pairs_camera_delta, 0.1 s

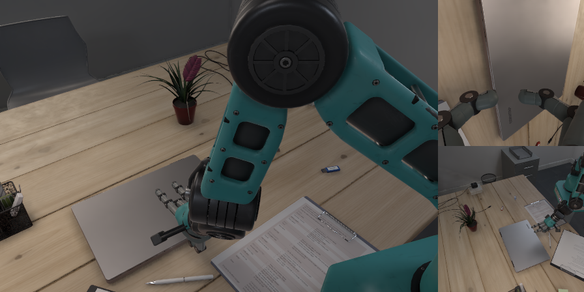R -73 166 746, -36 30 88, -45 -89 12, 19, tips 0 -20 107, 19 85 110, 0 13 108, -19 85 110. Camera 676, 1 -78 -63

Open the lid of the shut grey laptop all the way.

position x=-3 y=+15 z=+16 rotation rx=+0.0 ry=+0.2 rz=+0.2 grip=+4 thumb thumb_x=+0 thumb_y=+0 thumb_z=+0 index index_x=+0 index_y=+2 index_z=-2 middle middle_x=+0 middle_y=+5 middle_z=+2 ring ring_x=+0 ring_y=+2 ring_z=-2
